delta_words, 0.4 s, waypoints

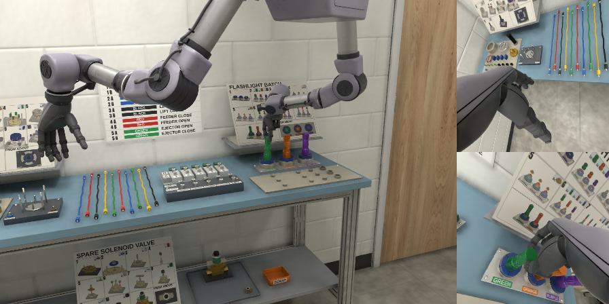R 164 395 1572, -1 100 -1, -16 1 99, 13, tips 14 26 124, 22 65 126, 5 45 63, -12 42 56, -28 40 51. L -431 262 963, 32 93 -19, 78 -37 -51, 96, tips 15 12 123, 26 -105 124, 5 -106 125, -16 -106 122, -40 -102 103. Base. Camera 1402, -1 28 96, 100 3 0

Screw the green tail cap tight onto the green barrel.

R left 1 near 3 cw 46 tipright 1 close 13t503511498i499489497m500500500r500500500l500500500 L right 0 tipaway 0 B500500500
